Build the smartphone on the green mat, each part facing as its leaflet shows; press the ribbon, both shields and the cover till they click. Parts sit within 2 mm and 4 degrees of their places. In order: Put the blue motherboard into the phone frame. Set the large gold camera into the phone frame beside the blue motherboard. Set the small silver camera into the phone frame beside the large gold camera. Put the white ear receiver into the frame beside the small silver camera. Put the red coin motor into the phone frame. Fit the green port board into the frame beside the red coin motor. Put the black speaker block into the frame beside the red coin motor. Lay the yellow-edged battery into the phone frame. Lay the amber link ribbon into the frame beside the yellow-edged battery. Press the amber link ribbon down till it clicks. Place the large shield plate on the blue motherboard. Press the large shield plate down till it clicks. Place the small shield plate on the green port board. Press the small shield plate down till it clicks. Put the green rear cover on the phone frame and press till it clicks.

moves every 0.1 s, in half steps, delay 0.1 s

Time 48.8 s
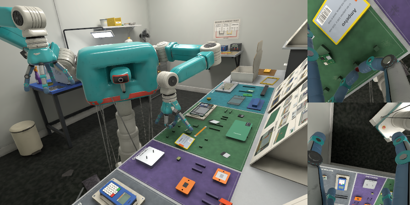C523 R403541402500600500594500534126t500427623i572500623m500572623r428500623e340482436 L514604424506600495439500420006t500509612i590500614m500490612r412500615e564535469

L568486572504500503500r499500499e562480578
L568494572504500503500
L568500572504500503500
L568504572502500504500i504500497r501500500
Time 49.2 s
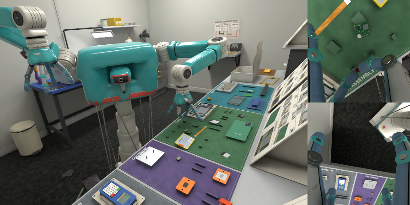C523 R403541402500600500594500534126t500427623i572500623m500572623r428500623e340482436 L529602440503600498439500420006t500509612i586500616m500490612r412500615e578530486

L567508573502500504500
L568514572504500503500
L557516560504500503500
L538512541
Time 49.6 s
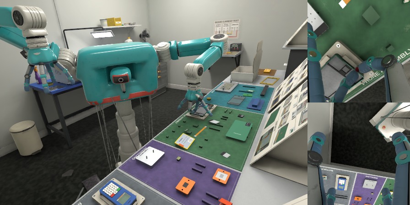C523 R403541402500600500594500534126t500427623i572500623m500572623r428500623e340482436 L544605456500600499440500420006t500509612i588500615m500490612r414500616e587528507

R498498501 L519506522
L507500508
hold
hold
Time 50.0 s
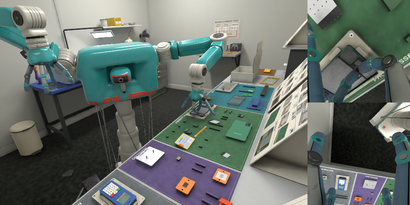C523 R403541402500600500594500534126t500427623i572500623m500572623r428500623e339482436 L548606460500600500440500420006t500509612i589500615m500490612r414500616e588527515

L500506500502500504500
L501512502503500505500
L501512502
L498508501
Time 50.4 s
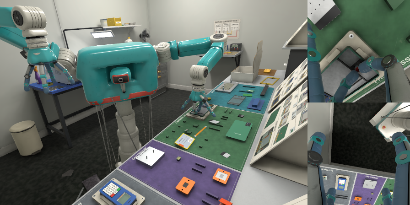C523 R403541402500600500594500534126t500427623i572500623m500572623r428500623e339482436 L548608460498600501440500420006t500509612i589500615m500490612r414500616e588528515

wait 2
L501498502
hold
Lt500498499m500504498
Lt500499499i501500500m500501499
